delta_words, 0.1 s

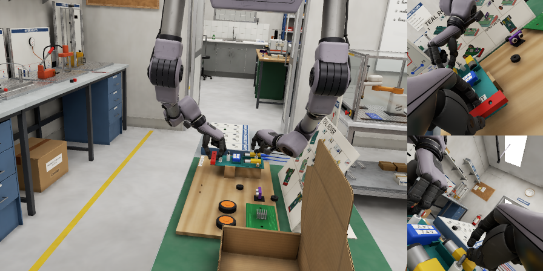R 237 489 1343, -25 79 56, -32 -62 72, 0, tips 15 40 123, 21 56 125, 5 43 74, -11 40 66, -27 38 59. L 71 521 1321, 7 100 -1, -99 7 11, 11, tips 15 -33 124, 22 -60 125, 5 -59 124, -12 -43 55, -28 -40 50. Base. Camera 597, 2 31 95, 100 -6 0

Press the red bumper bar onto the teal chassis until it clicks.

R down 3 tipaway 0 open 8t499487503i501500500m500500500r500500500l500500500 L down 7 near 1 tipaway 0 close 11t504466484i499517493m500516493r500500500l500500500 B500500500
